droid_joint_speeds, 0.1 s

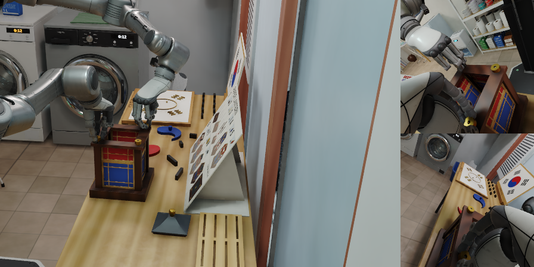R joints 48 51 -71 131 54 -54 11, 459 -47 195, -1 -1 -100, 20 98 -1, 8, tips 17 38 133, 26 63 135, 7 63 135, -11 44 65. L joints 65 41 -69 91 110 -71 -72, 581 77 195, 1 0 -100, 59 81 0, 8, tips 17 -39 134, 25 -64 135, 6 -62 135, -11 -44 64. Torso joints 850. Base. Camera 848 -1397 842, -6 91 -41, 100 9 4

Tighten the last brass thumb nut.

[-0.63, -0.50, 0.19, 0.23, -1.62, -1.30, 1.96, 1.00, -0.001, -0.023, 0.021, 0.005, 0.009, 0.012, 0.004, 0.009, 0.010, 0.000, 0.003, -0.018, 0.25, -0.56, -0.09, -0.63, 0.01, -1.25, -1.63, 1.00, 0.000, 0.013, 0.011, 0.000, -0.009, 0.010, 0.000, -0.008, 0.010, 0.000, -0.002, -0.018, 0.001, 0.000, 0.000, 0.00]
